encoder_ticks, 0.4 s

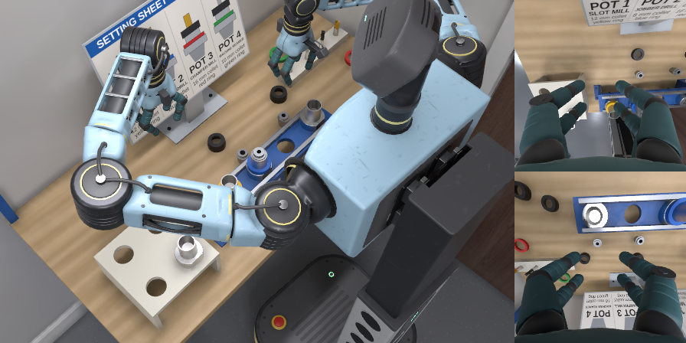R joints 76 46 -73 118 84 -100 -23, 408 -140 258, 0 1 -100, -5 100 1, 51, tips 19 -34 131, 19 33 131, -19 34 131, -19 -33 131. L joints 103 50 -97 104 -81 91 -37, 472 197 302, 0 -1 -100, 0 -100 1, 40, tips 19 28 131, 19 -28 131, -19 -28 131, -19 28 131. Torso joints 764. Base. Camera -214 542 1301, 38 -35 -86, -67 -74 0
2908,2572,1217,3390,3007,913,1786,51,19,-34,131,19,33,131,-19,34,131,-19,-33,131,3219,2612,947,3226,1125,3080,1632,40,19,28,131,19,-28,131,-19,-28,131,-19,28,131,764,0,0,2048

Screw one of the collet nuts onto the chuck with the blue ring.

2922,2685,1211,3325,3017,938,1616,51,19,-34,131,19,33,131,-19,34,131,-19,-34,131,3221,2611,948,3225,1127,3082,1632,40,18,28,131,19,-28,131,-19,-28,131,-19,29,131,762,0,0,2048
